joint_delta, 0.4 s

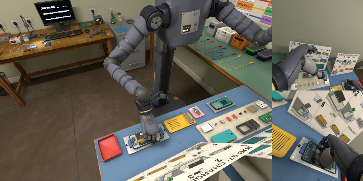R joints -7 51 0 105 37 -55 21, 484 -429 21, 4 0 -100, 99 -10 4, 10, tips 18 29 106, 17 65 108, 6 43 75, -10 40 66, -22 39 60. L joints 56 28 -24 103 -120 77 -109, 607 80 398, 5 -83 -55, -99 -10 5, 96, tips 15 12 123, 21 -106 124, 4 -106 125, -13 -107 122, -28 -104 102. Torso joints 723. Base. Camera 793 -621 680, -68 26 -69, 41 91 -5

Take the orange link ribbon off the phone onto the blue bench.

R501500498498501501498493t500504501i501495500m500500500r499500500l501500500 L501499499498500500499500 B500500500
